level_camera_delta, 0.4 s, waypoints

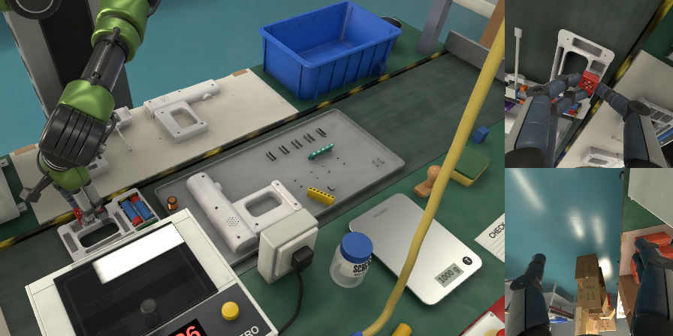R -794 475 694, -27 95 -14, 45 0 -89, 126, tips 0 -75 146, 12 74 147, -12 74 147. L -300 653 502, 2 100 -1, -82 2 58, 12, tips 0 16 144, 12 -19 147, -12 -8 144. Base. Camera 1469, 3 72 69, 100 -4 0

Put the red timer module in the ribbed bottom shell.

R500500500500500500500 L483507497499499500488t500493498i500512496m500500500 B500500500
